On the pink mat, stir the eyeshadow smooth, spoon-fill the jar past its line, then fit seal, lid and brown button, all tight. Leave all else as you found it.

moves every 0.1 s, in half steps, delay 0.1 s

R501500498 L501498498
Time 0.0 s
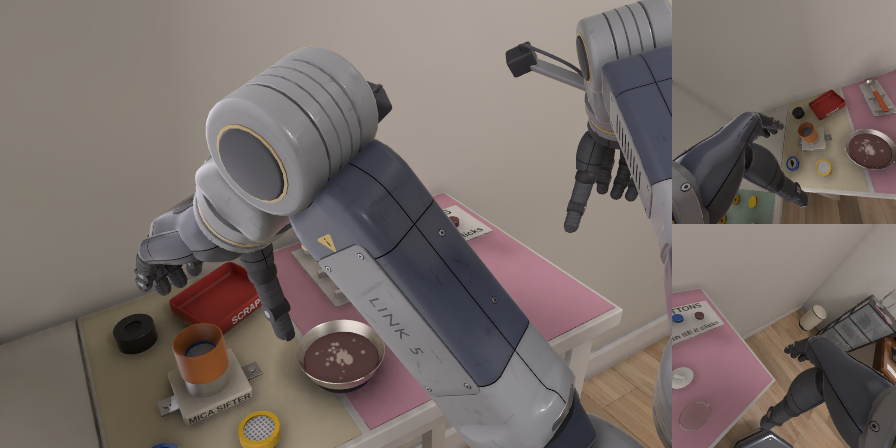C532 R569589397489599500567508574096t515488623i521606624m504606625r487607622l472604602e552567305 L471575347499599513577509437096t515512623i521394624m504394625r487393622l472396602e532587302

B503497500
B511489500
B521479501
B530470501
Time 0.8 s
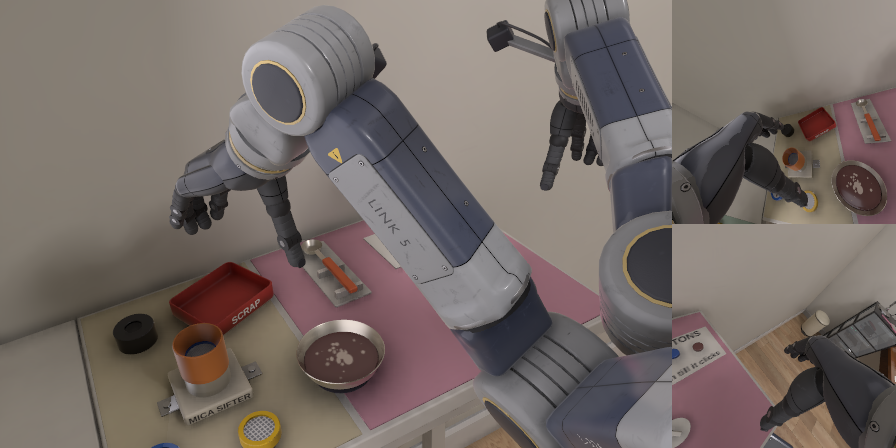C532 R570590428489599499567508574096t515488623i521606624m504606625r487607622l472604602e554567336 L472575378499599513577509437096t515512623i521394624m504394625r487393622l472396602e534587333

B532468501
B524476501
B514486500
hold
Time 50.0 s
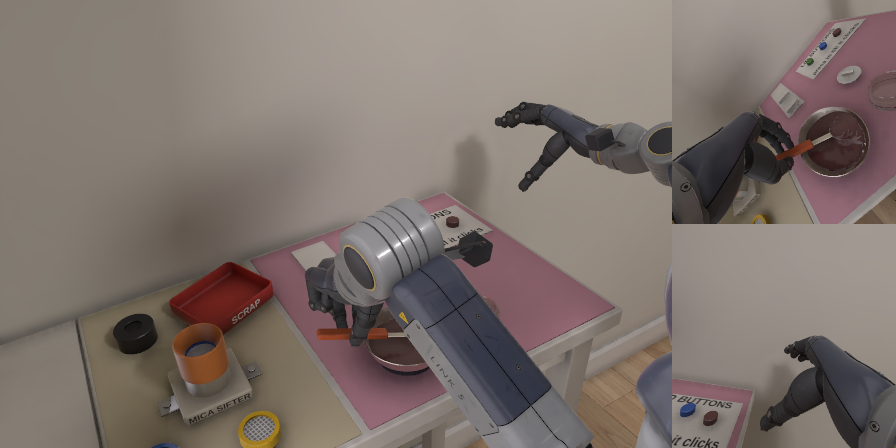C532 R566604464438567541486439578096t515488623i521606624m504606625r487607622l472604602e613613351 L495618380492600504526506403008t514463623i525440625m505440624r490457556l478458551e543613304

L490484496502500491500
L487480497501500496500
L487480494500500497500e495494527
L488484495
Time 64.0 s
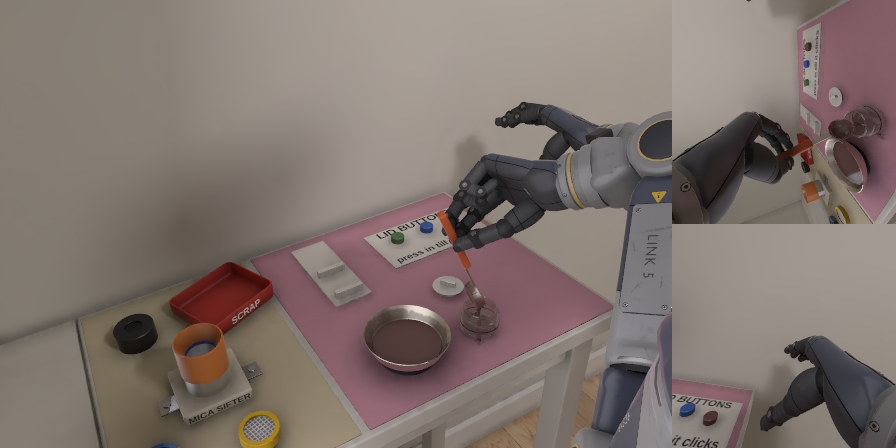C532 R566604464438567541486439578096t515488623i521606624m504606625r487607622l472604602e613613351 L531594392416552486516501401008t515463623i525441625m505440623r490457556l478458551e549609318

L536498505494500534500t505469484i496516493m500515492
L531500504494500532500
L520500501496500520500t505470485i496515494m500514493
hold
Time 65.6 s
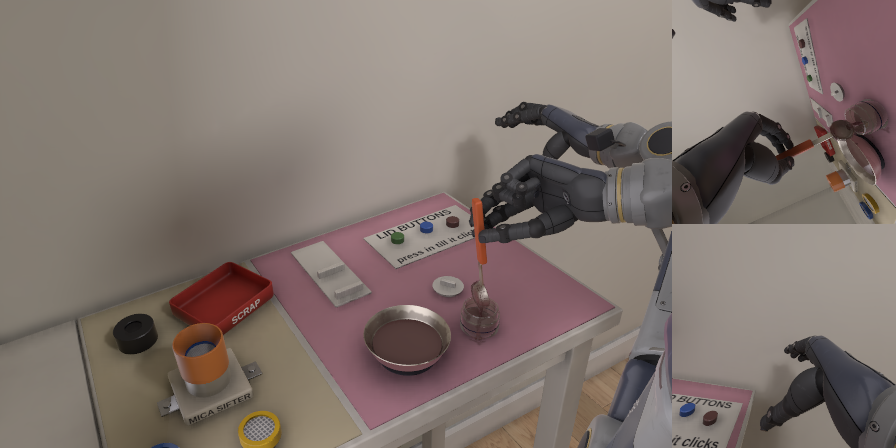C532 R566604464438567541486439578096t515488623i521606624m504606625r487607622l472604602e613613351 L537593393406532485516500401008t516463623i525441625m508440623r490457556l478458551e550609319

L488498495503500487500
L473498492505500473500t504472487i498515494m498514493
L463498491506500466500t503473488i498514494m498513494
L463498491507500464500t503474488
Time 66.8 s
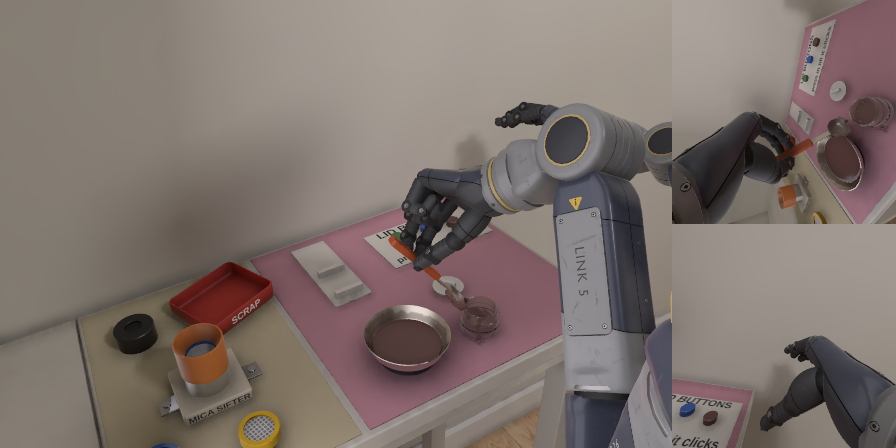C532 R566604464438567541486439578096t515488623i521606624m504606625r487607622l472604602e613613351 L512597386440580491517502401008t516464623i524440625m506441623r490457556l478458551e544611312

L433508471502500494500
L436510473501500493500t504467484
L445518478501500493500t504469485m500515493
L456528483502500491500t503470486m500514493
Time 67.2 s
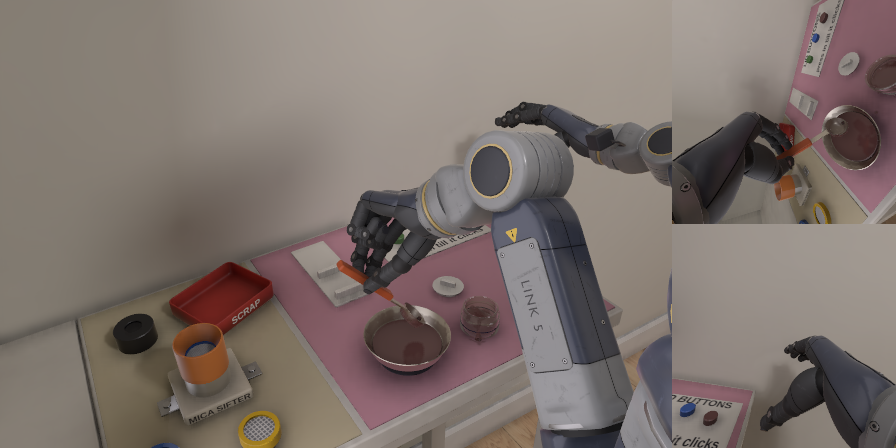C532 R566604464438567541486439578096t515488623i521606624m504606625r487607622l472604602e613613351 L497601381445583493517502401008t515463623i522440625m505441624r490457556l478458551e542612308

L469538489502500491500t503472487i499517493m500513494
L480540493502500491500t503473488i499516494m500512494
L491532495503500487500t503474489i499515495
L501522498504500483500t502475490i498513495m500511495
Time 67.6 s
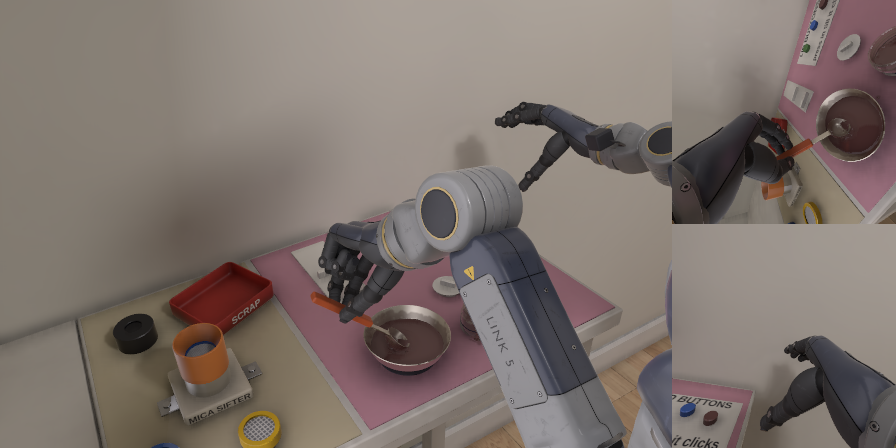C532 R566604464438567541486439578096t515488623i521606624m504606625r487607622l472604602e613613351 L494609380453588494517503401008t515464624i524441625m506441624r490457556l478458551e543613303

L503518500505500476500t502477490i498512495
L504520498505500470500t502479492i498510496m499509496
L504520498506500468500t502481493i499509497
L503518500506500468500t502480493
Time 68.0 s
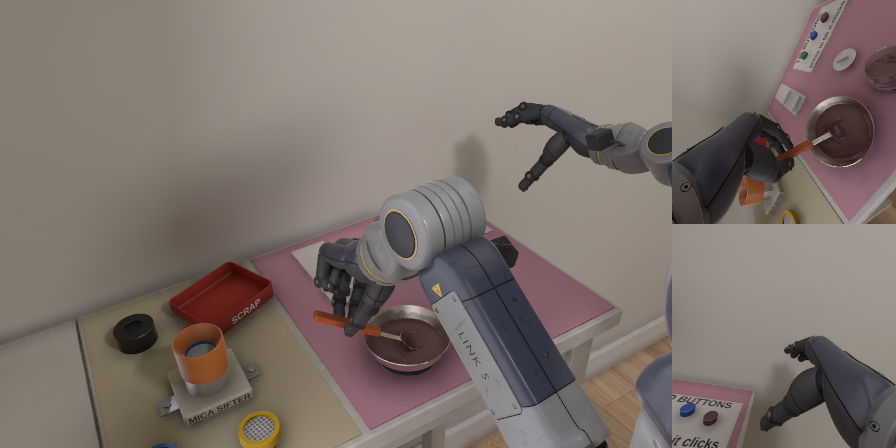C532 R566604464438567541486439578096t515488623i521606624m504606625r487607622l472604602e613613351 L495614380471596498518503402009t515464624i524441625m505441624r490457556l478458551e542613304

L501518498507500471500t502479492
L500516497507500474500
L497512497504500477500
L496506499504500480500t502480493m500508497
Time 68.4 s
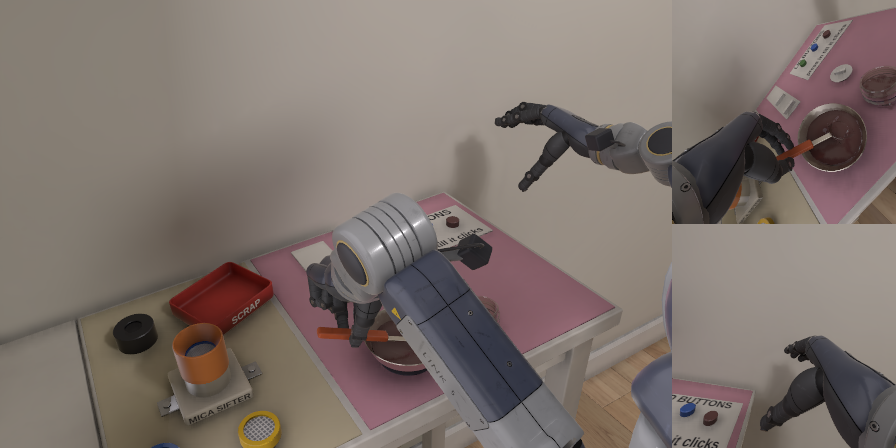C532 R566604464438567541486439578096t515488623i521606624m504606625r487607622l472604602e613613351 L496618380492600502518504402009t515464624i525441625m505441624r490457556l478458551e541613305

L493496496503500484500
L491486495501500490500
L488480495501500496500t502482493i498508497
L486480495501500498500t502483493m500507496
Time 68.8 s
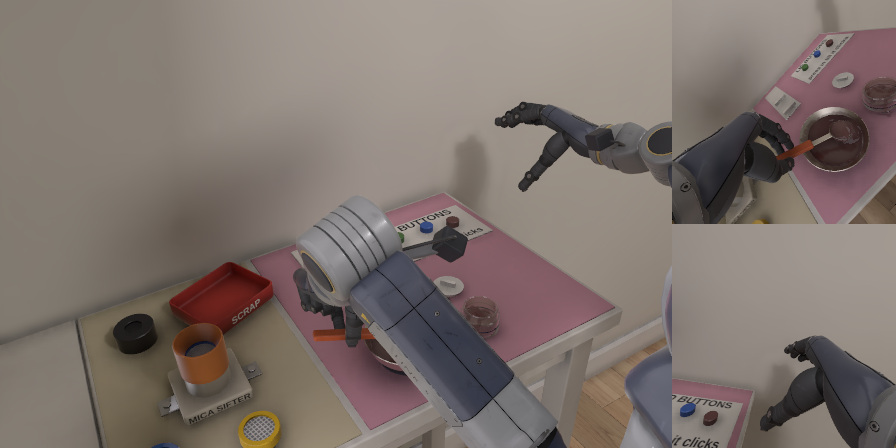C532 R566604464438567541486439578096t515488623i521606624m504606625r487607622l472604602e613613351 L494616379500600504518504402009t515464624i525441625m505440625r490457556l478458551e539612309

L488482495t502484494i498507497
L493488496t502483494i498508497
L496492499t503477491i498511496m500510496
Lt504470486i497515494m500514494
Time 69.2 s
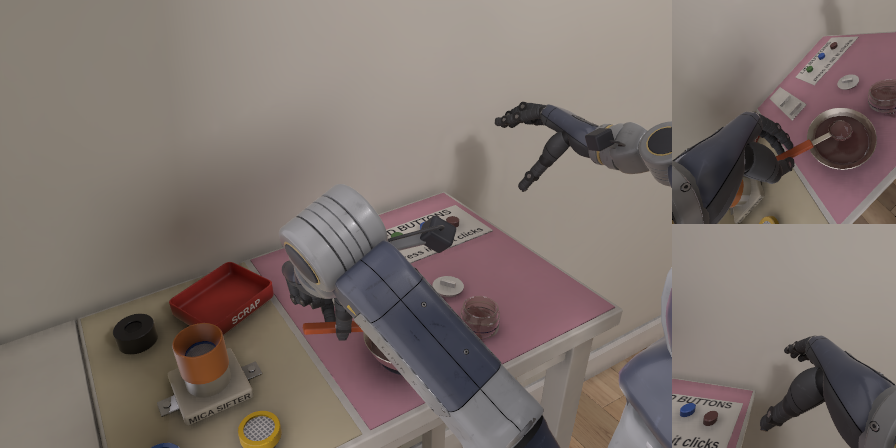C532 R566604464438567541486439578096t515488623i521606624m504606625r487607622l472604602e613613351 L492613379500600504519504402009t515464624i524440625m505441624r490457556l478458551e537611311

Lt504469486i497516494
Lt504470486m500514493
Lt504471487i497515495
Lt503474488i497513495m500512494
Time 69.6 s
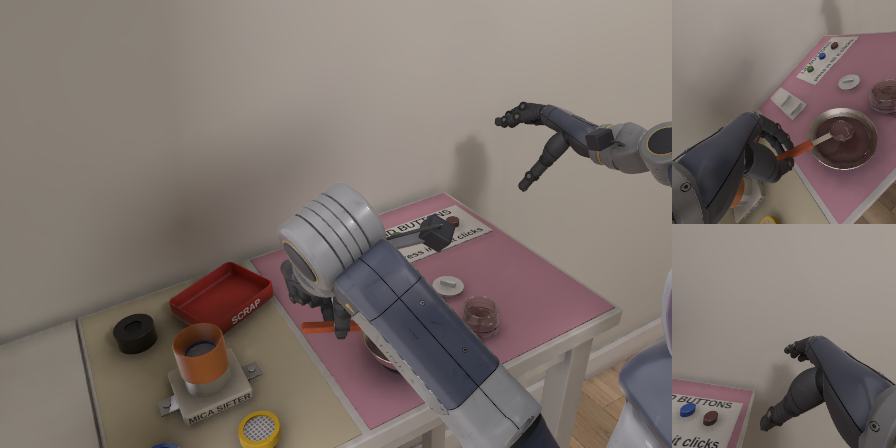C532 R566604464438567541486439578096t515488623i521606624m504606625r487607622l472604602e613613351 L492613379500600504519504402008t515464624i524441625m505441624r490457556l478458551e537611311

Lt503477491i497511496m500510496
L504498498t503481492i498509496m500509496
Lt502483494i498509497m500508497
Lt502485495i499509497m500507497
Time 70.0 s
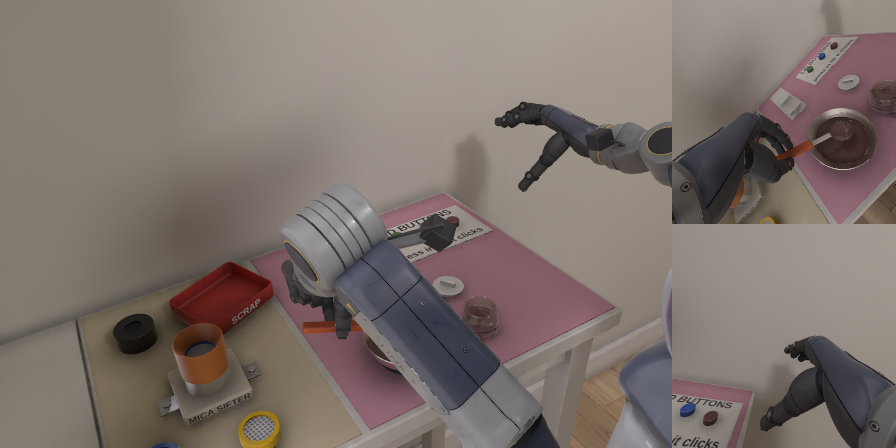C532 R566604464438567541486439578096t515488623i521606624m504606625r487607622l472604602e613613351 L492613379500600504518504402009t515464624i524440625m506441624r490457556l478458551e537611311

Lt502483494m500508496
hold
Li498508497
hold
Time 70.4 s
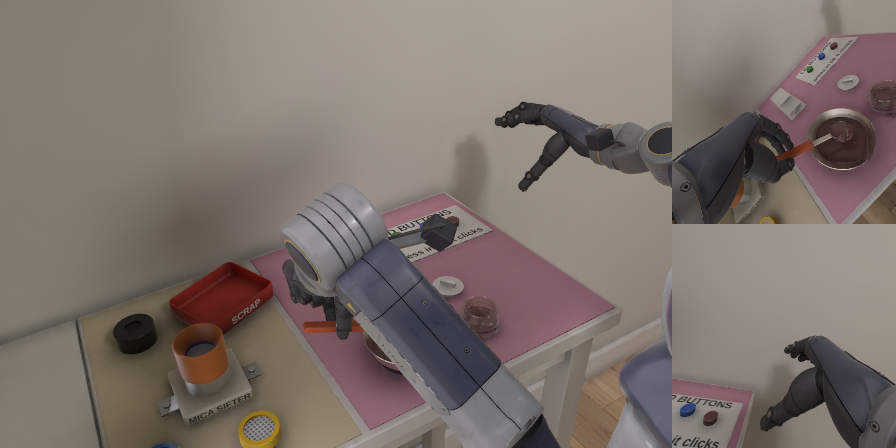C532 R566604464438567541486439578096t515488623i521606624m504606625r487607622l472604602e613613351 L492613379500600504518504402009t515465624i524441625m506441624r490457556l478458551e537611311

hold
hold
L510496504500500497500t502481493i498509497
L522492508t503480492i498510496m499509496
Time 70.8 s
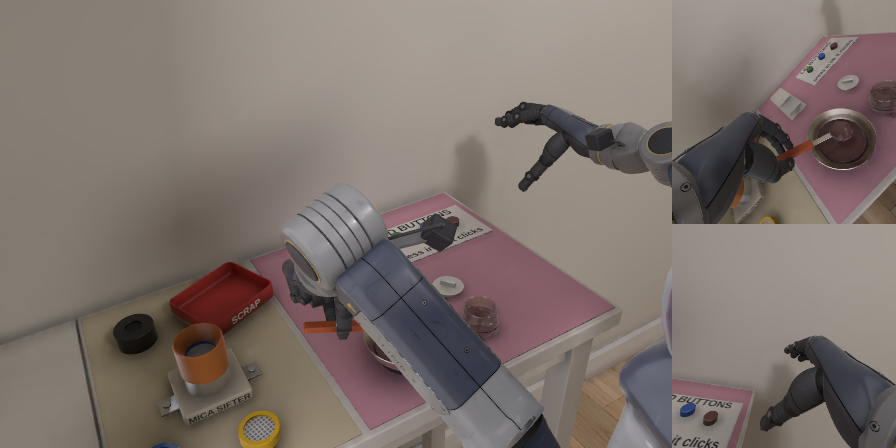C532 R566604464438567541486439578096t515488623i521606624m504606625r487607622l472604602e613613351 L493612380502600504519503402009t515465624i524441625m506441624r490457556l478458551e537611312

L534492513501500496500t503479492
L541494517502500494500
L548498521502500491500t503477491i498512496m500510496
L551500521502500491500t503476490m500511495
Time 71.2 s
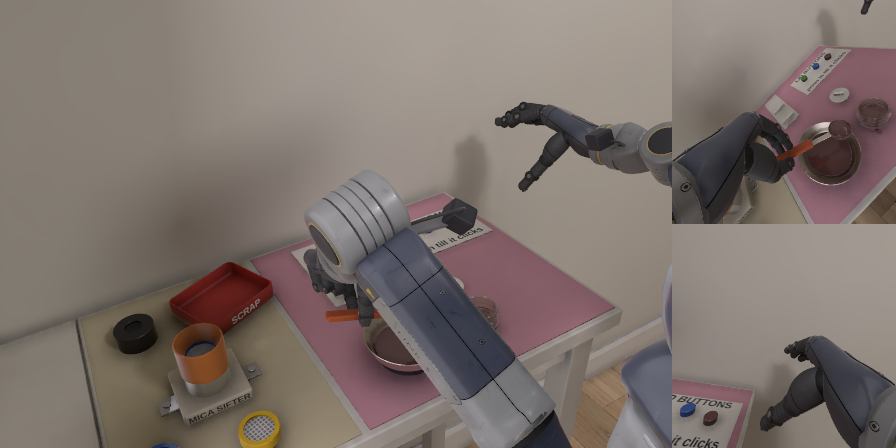C532 R566604464438567541486439578096t515488623i521606624m504606625r487607622l472604602e613613351 L502612384506600505519504402009t515464624i523441625m506441624r490457556l478458551e539611311

L548502521502500491500t503475490i498513495
L542504518501500493500t503476490i498512495e515502498
L535508515501500496500t503478491m499510495
L526506510t503479492i498510497m499510496
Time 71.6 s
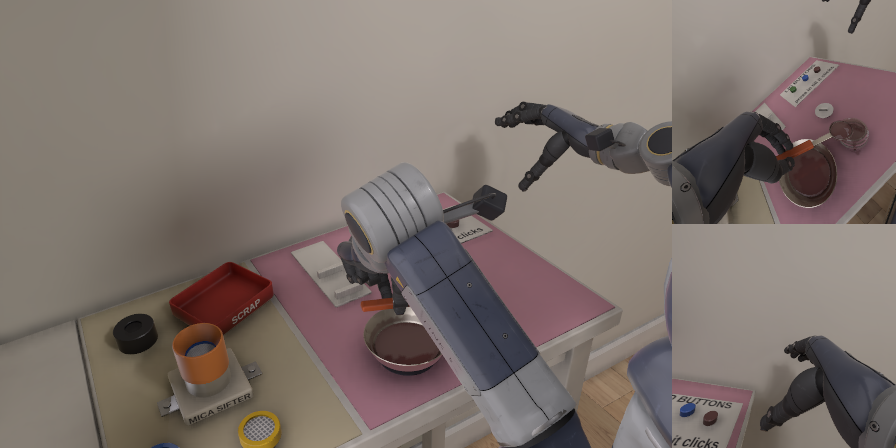C532 R566604464438567541486439578096t515488623i521606624m504606625r487607622l472604602e613613351 L511613388511599506519504402009t515464624i524441625m506441624r490457556l478458551e542612310

L517492504498500511500m499509496
L510476501495500527500i499511496
L510470501494500534500t502480492i499511496
L513470501494500534500t502482493i499510496m500508496
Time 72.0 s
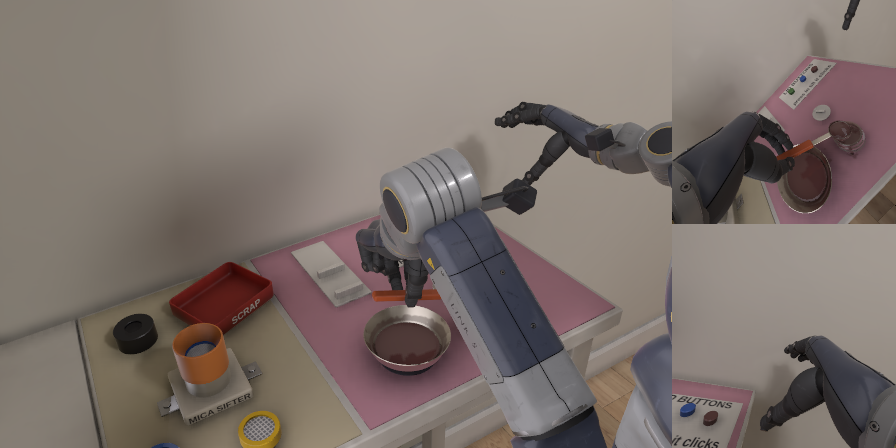C532 R566604464438567541486439578096t515488623i521606624m504606625r487607622l472604602e613613351 L513609389494600502518503402009t515464624i524441625m505441624r490457556l478458551e542611311

L514472502494500534500i498508497m500508497
L516474500494500534500t502483494m500507497
L518474500494500534500t502482494m500508497
L521476503492500533500t502481493i498509497
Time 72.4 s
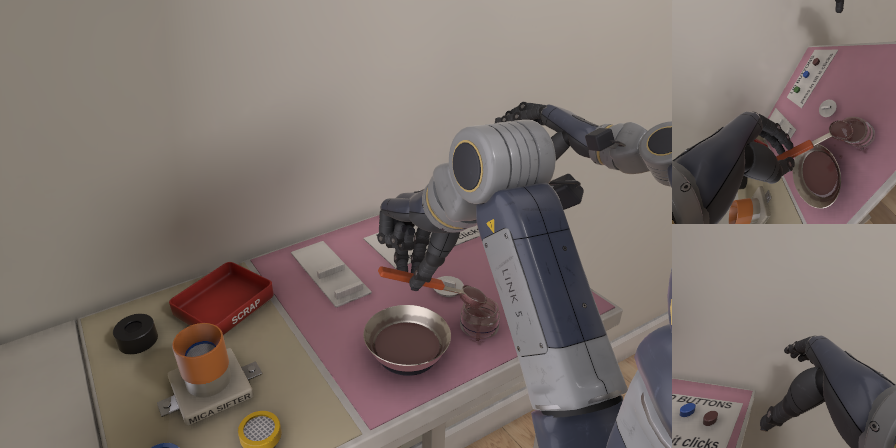C532 R566604464438567541486439578096t515488623i521606624m504606625r487607622l472604602e613613351 L516603389468595498518503402009t515464624i524440625m506441625r490457556l478458551e543611313

L526478504492500533500
L529480504494500534500
L529482504494500534500t502483494
L529484504493500536500
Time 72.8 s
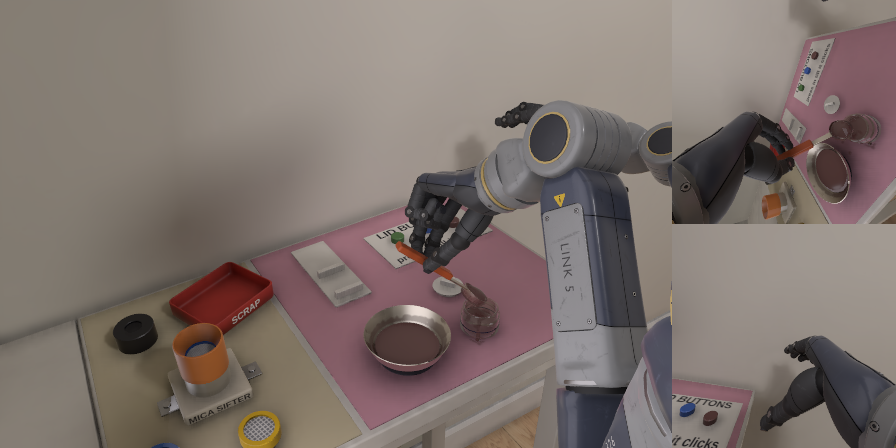C532 R566604464438567541486439578096t515488623i521606624m504606625r487607622l472604602e613613351 L521599391444583493517503401009t515464624i524440625m506441625r490457556l478458551e545610315

L531486504493500536500
L533488505494500534500
L533490505492500533500t502484494i499508497
L534492503492500533500m499507496
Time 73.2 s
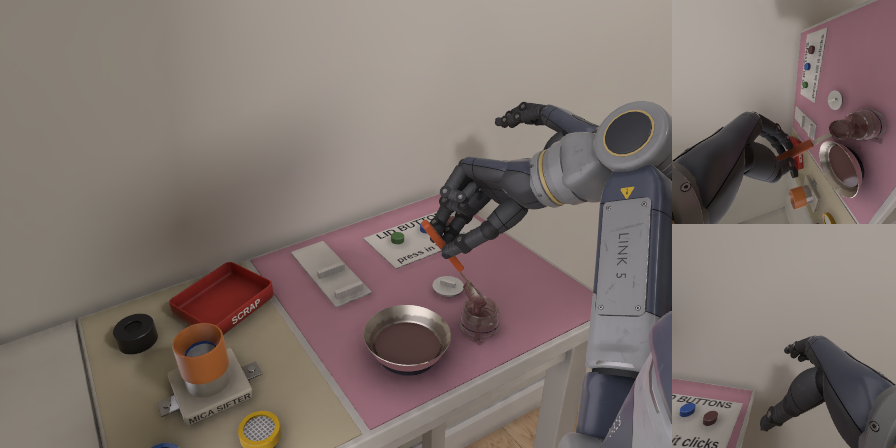C532 R566604464438567541486439578096t515488623i521606624m504606625r487607622l472604602e613613351 L527595392424564488516501401009t515464624i524440625m506441625r490457556l478458551e546609318

L534494503494500534500
L534496503494500534500t502483494m499508496
L534498506494500534500t502478491i498510496m500510496
L533500505495500530500t503475489i498512495m500511495
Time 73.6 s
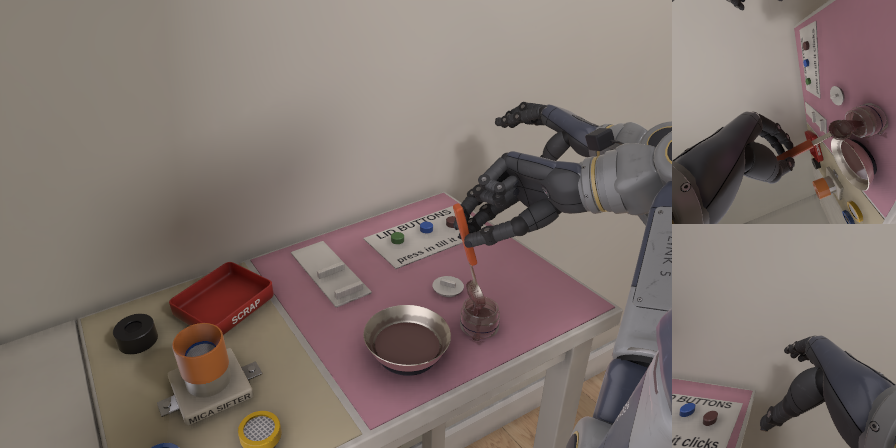C532 R566604464438567541486439578096t515488623i521606624m504606625r487607622l472604602e613613351 L535593394409538485516501401009t515464624i524441625m506441624r490457556l478458551e548609319

L520500501497500519500t503474489i498513495m500512495
hold
Lt503474489m499513494
L498498496t503475490i497512496
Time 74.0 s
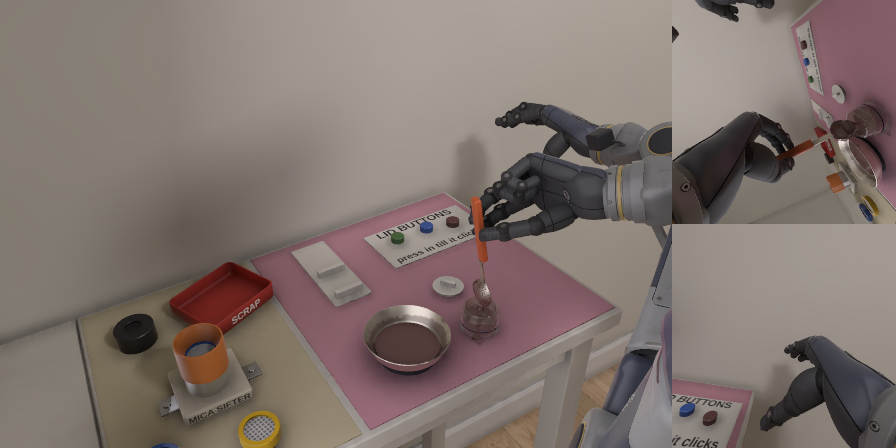C532 R566604464438567541486439578096t515488623i521606624m504606625r487607622l472604602e613613351 L537593394407533485516501401009t515464624i525441625m506440625r490457556l478458551e549608320

Lt503477491i497511497m499512495
Lt503478491i497510496m499511495
Lt502481493i498510497m499509496
Lt502482493i498508497
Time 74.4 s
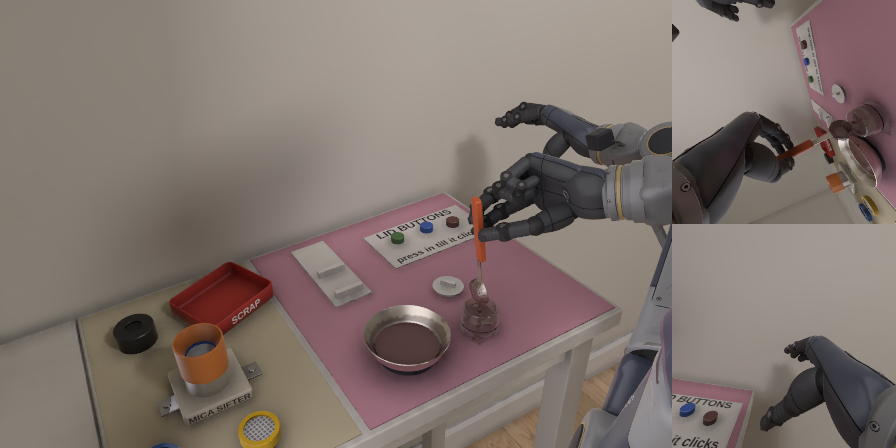C532 R566604464438567541486439578096t515488623i521606624m504606625r487607622l472604602e613613351 L537593394407533485516501401009t515464624i524441625m505441625r490457556l478458551e549608320

Lt502483494m500508496
Lt502484495m500507497
Lt502485495
hold
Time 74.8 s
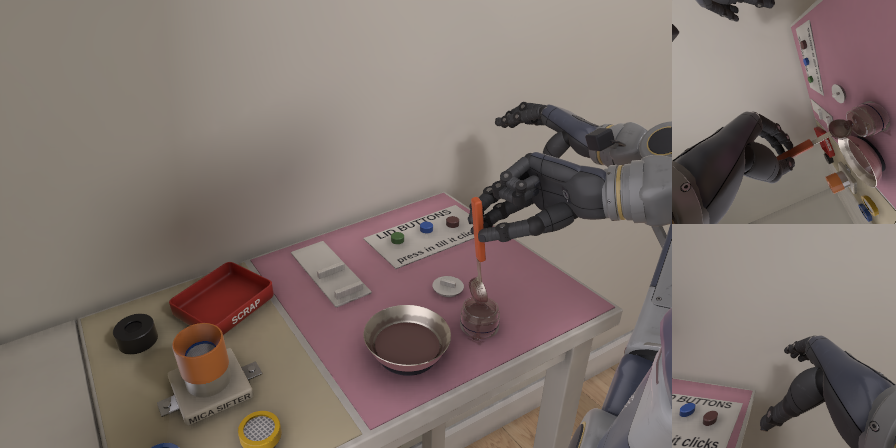C532 R566604464438567541486439578096t515488623i521606624m504606625r487607622l472604602e613613351 L537593394407533485516501401009t515465624i524440625m505441625r490457556l478458551e549608320

hold
Li499507498m500506497
hold
hold
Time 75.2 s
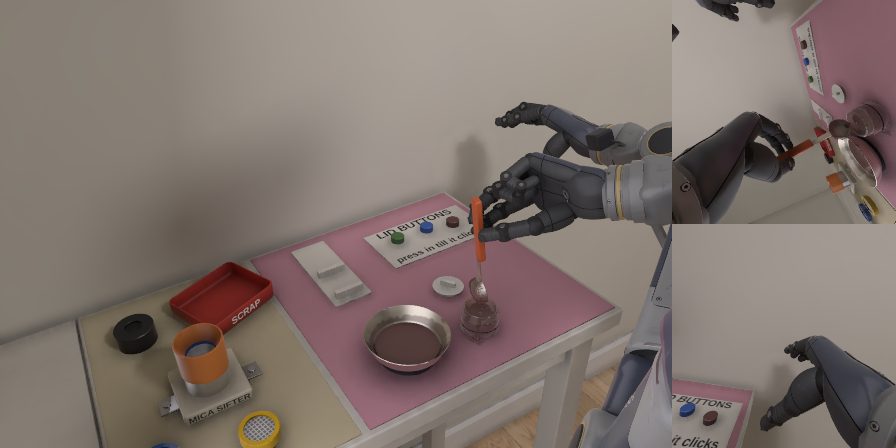C532 R566604464438567541486439578096t515488623i521606624m504606625r487607622l472604602e613613351 L537593394407533485516501401009t515464624i524440626m505441625r490457556l478458551e549608320

hold
hold
hold
hold
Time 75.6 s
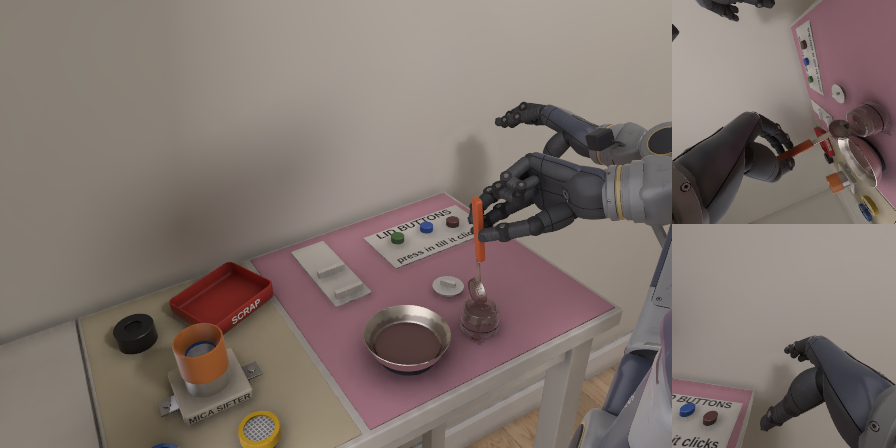C532 R566604464438567541486439578096t515488623i521606624m504606625r487607622l472604602e613613351 L537593394407533485516501401009t515464624i524440626m505440625r490457556l478458551e549608320

hold
hold
hold
hold
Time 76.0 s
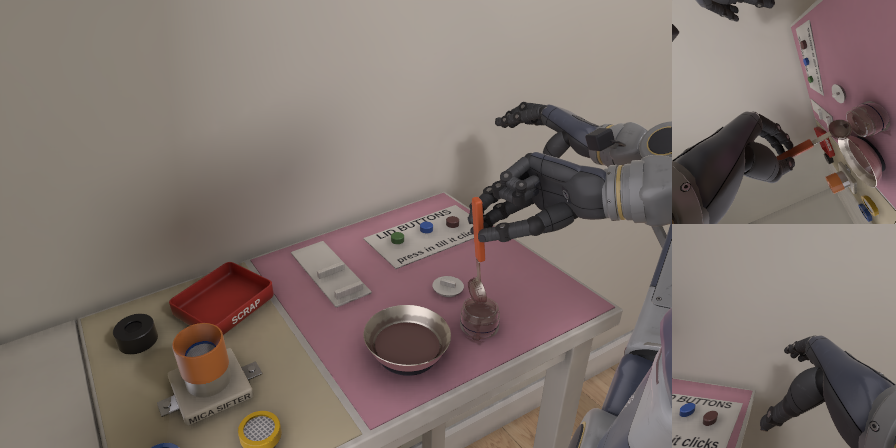C532 R566604464438567541486439578096t515488623i521606624m504606625r487607622l472604602e613613351 L537593394407533485516501401009t515464624i524440626m505440625r490457556l478458551e549608320

L484498494502500486500
L468498491505500470500
L464498490507500464500
L464500490507500464500
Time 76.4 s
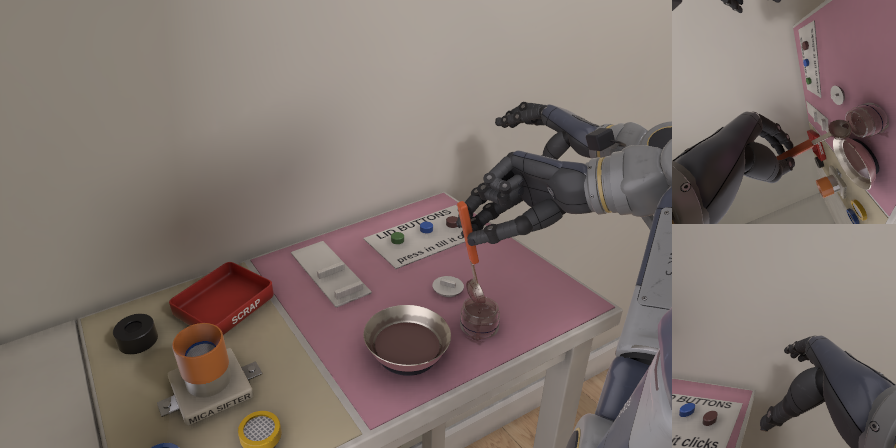C532 R566604464438567541486439578096t515488623i521606624m504606625r487607622l472604602e613613351 L531594392416553487516501401009t515464624i524440626m505440625r490457556l478458551e547609319

L465502491507500464500
L465502491509500465500
L465504491508500467500
L467504492508498467500
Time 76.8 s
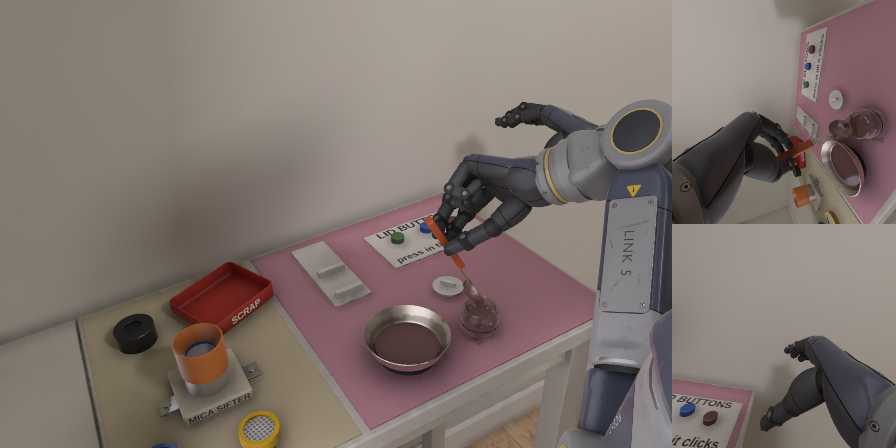C532 R566604464438567541486439578096t515488623i521606624m504606625r487607622l472604602e613613351 L524595391431572490517502401009t515464624i524440626m505440625r490457556l478458551e546609317

L473502500515490476500
L481500507523480488500
L484502512524474494500t501484494i499508497m500507497
L484502515524474494500
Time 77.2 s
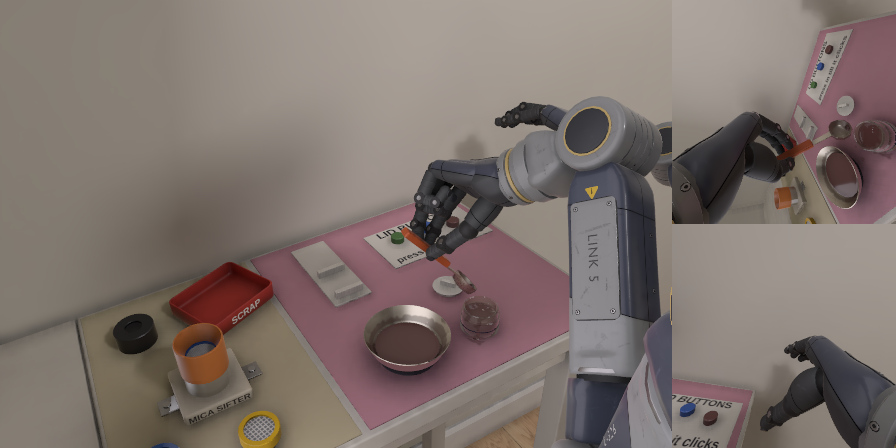C532 R566604464438567541486439578096t515488623i521606624m504606625r487607622l472604602e613613351 L520596393442581493530514406009t515464624i524440626m506440625r490457556l478458551e545610316

L483502517523476491500
L481506515522474493500
L480506514522474493500t502481493i498509497m500509496
L481506515522474493500t502480493i498510497
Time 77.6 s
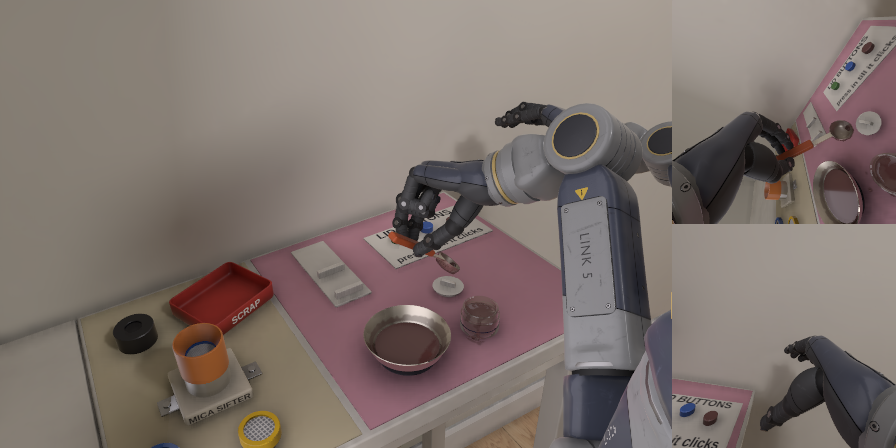C532 R566604464438567541486439578096t515488623i521606624m504606625r487607622l472604602e613613351 L516598397448586497549527417009t515464624i524441625m506440625r490457556l478458551e545609317

L479508518522474493500
L479510518521474491500
L477510517520472489500t502482493i498509497
L479510518520472489500t501484494i498508497m499508497
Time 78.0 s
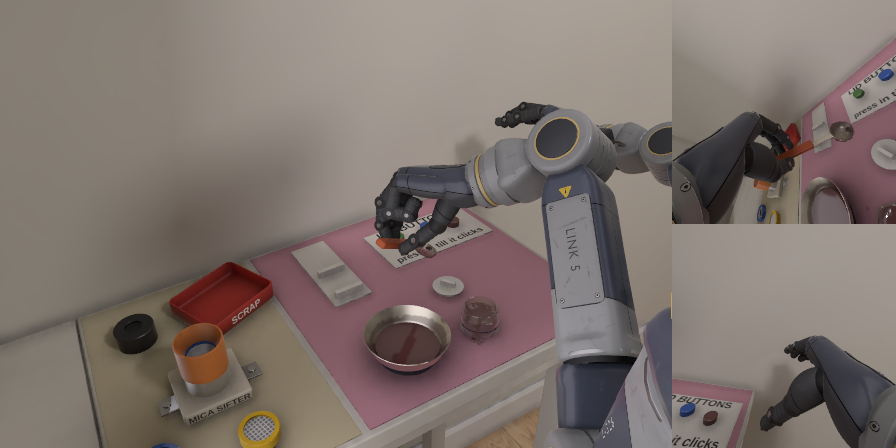C532 R566604464438567541486439578096t515488623i521606624m504606625r487607622l472604602e613613351 L511600402455589501567535434009t515464624i524441626m506440624r490457556l478458551e545608320

L479512518519472490500t501486495i498507497m499507497
L479514518519472490500t501487496i499506498m499506498
L477514517519472490500
L477514517518472489500t502483494i499508497m500507497
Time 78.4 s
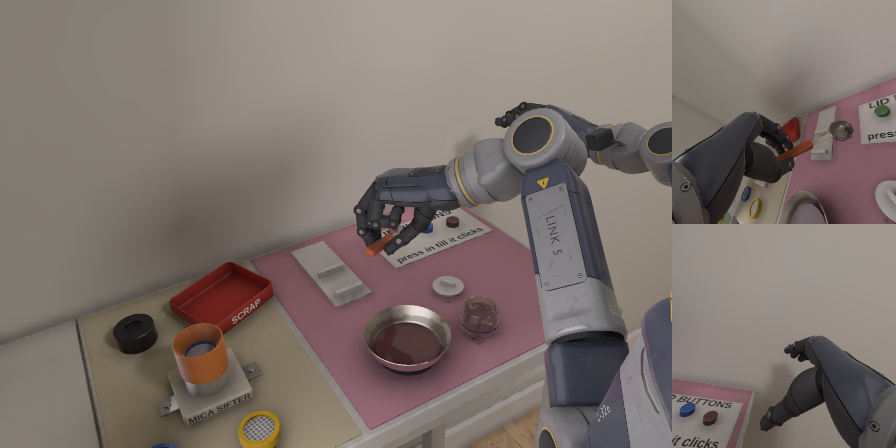C532 R566604464438567541486439578096t515488623i521606624m504606625r487607622l472604602e613613351 L506604407461592505582537456010t515465624i524440625m505440625r490457556l478458551e546606324

L479516518518472489500
L479518518516472490500t502485495
L480518517515470489500i498507498
L480518517516470488500
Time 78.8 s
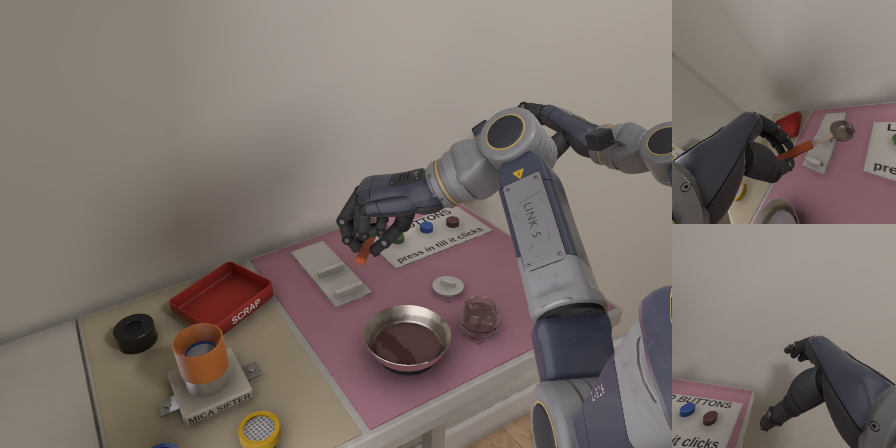C532 R566604464438567541486439578096t515488623i521606624m504606625r487607622l472604602e613613351 L501608411468594508592533480009t515465624i524441625m506440625r490457556l478458551e546603330

L480518517515470486500t502484494
L481520515515472486500e506478532
L480520514513472488500
L483522514513470488500
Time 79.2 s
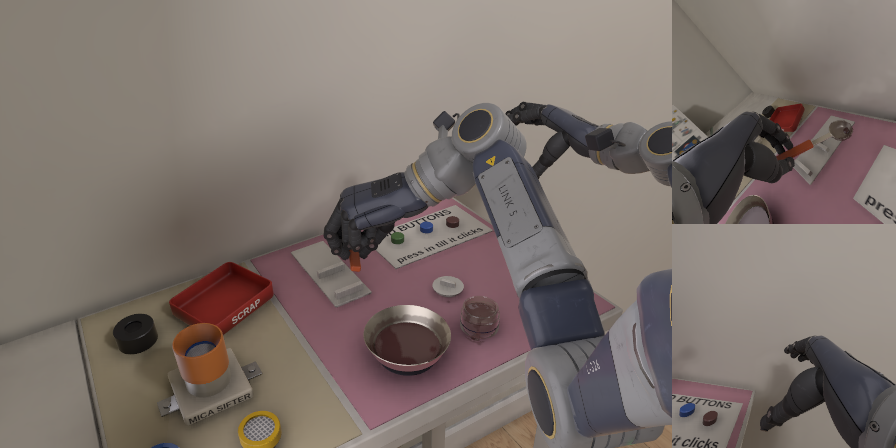C532 R566604464438567541486439578096t515488623i521606624m504606625r487607622l472604602e613612351 L497613416475596512597524505009t515464624i524440626m506440625r490457556l478458551e547598337

L484522512513470485500t502484494i499509497m500508496
L484522512512470486500
L484522510512470486500
L485522508510472485500t502482493m499509496
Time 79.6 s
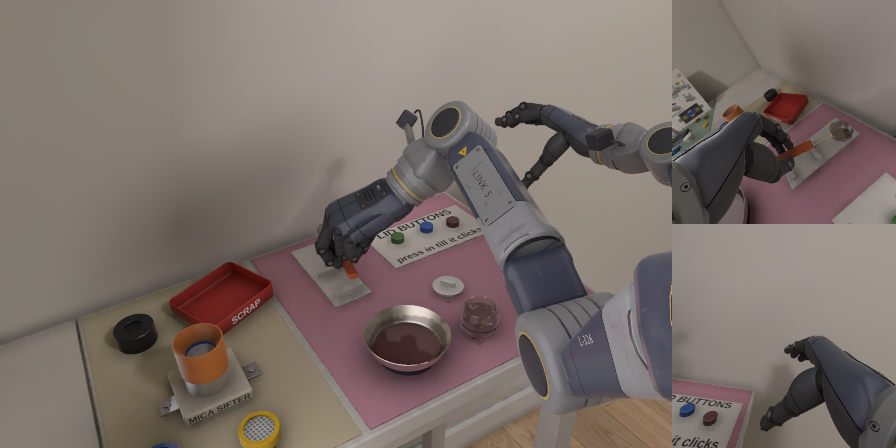C532 R566604464438567541486439578096t515488623i521606624m504606625r487607622l472604602e613612351 L494618419482597517595512530009t515464624i524441625m506441624r490457556l478458551e546593344

L489518506509476487500t502481493
L493514505506480490500i498509497
hold
L498500499501498498500
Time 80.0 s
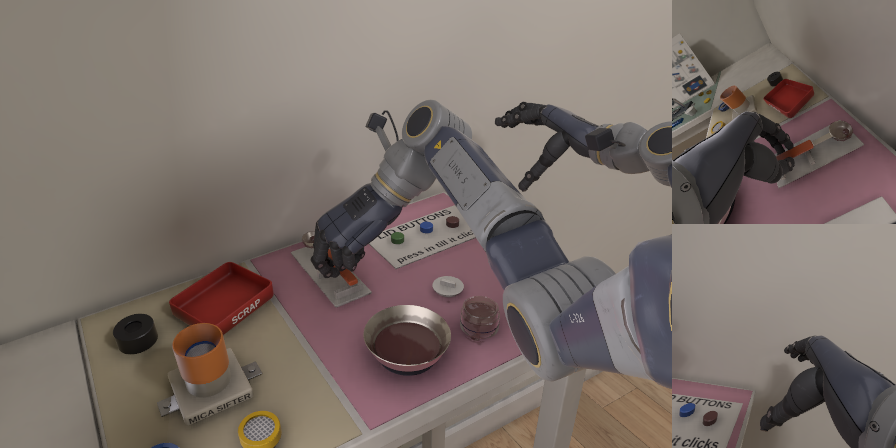C532 R566604464438567541486439578096t515488623i521606624m504606625r487607622l472604602e613612351 L492622421487597519590504544009t515464624i524440625m505441624r490457556l478458551e544588348

hold
hold
hold
hold
